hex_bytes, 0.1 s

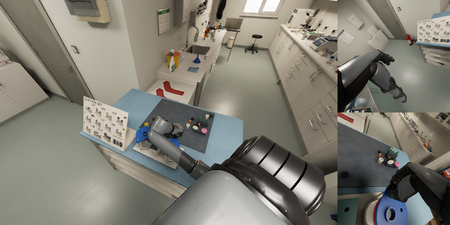R 43 659 449, 1 100 0, 85 -1 53, 19, tips 16 29 123, 25 64 125, 6 64 125, -14 43 56. L -577 226 -126, 0 100 0, 62 0 -79, 96, tips 17 13 122, 29 -106 123, 6 -107 125, -18 -107 121. Base. Head -38 45. Camera 826, 0 71 71, 100 0 0

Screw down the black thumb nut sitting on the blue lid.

800800800800800800F278007B380D80083381A80082680D800800800800800800800800800000800800800800800800800800800800800800800800800800800
